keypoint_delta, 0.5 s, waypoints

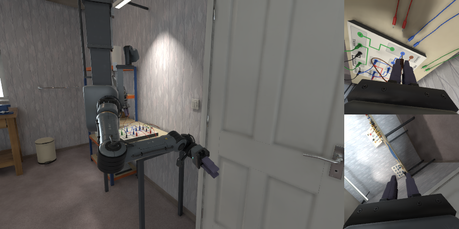R 177 364 634, 53 29 -79, 15 89 43, 25. L -480 386 1826, 23 96 -16, 56 1 83, 11. Base. Camera 1355, 0 20 98, 100 -2 0

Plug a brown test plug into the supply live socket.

R500500500 L557543568536441383536441412 B500500500
